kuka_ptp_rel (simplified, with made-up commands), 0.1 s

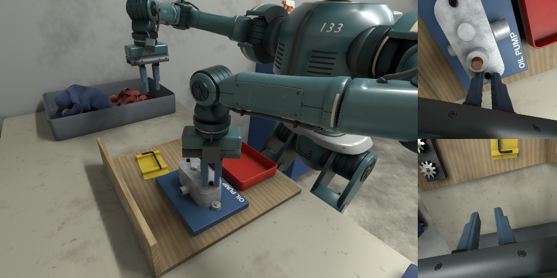R joints 106 60 -96 107 -80 96 -43, 432 -282 200, -1 0 -100, 100 1 -1, 24. L joints 91 27 -96 99 -90 85 -53, 448 74 96, 0 0 -100, -82 57 0, 14. Torso joints 355. Base. Camera 667 398 432, -47 -72 -51, -84 54 1

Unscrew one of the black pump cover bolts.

L: GRIP(6.8)
